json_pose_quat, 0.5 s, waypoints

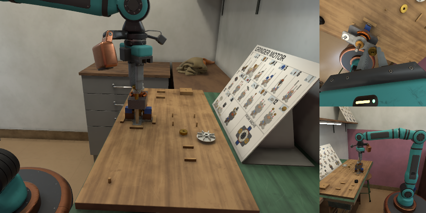R 574 141 162, 0 0 -100, 79 -61 0, 24. Camera 807 -484 357, -22 90 -38, 97 25 2
{"arm": {"position": [0.574, 0.141, 0.162], "rotation": [0.000, -0.897, -0.443, 0.001], "gripper": 0.024}}

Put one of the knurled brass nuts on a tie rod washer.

{"arm": {"position": [0.575, 0.142, 0.163], "rotation": [0.000, -0.496, -0.868, 0.002], "gripper": 0.039}}
